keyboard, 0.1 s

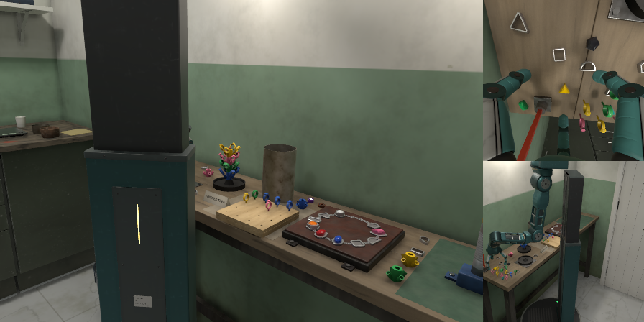R -257 360 1330, 4 100 1, -92 4 -40, 110, tips 0 -66 153, 53 31 153, -54 31 153. Base. Camera 1254, 1 27 96, 100 -3 0

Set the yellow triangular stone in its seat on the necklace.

> a4 f5 w2 e1 j1 x18 thumb 0 3 0 index -3 -2 0 middle 3 -2 0
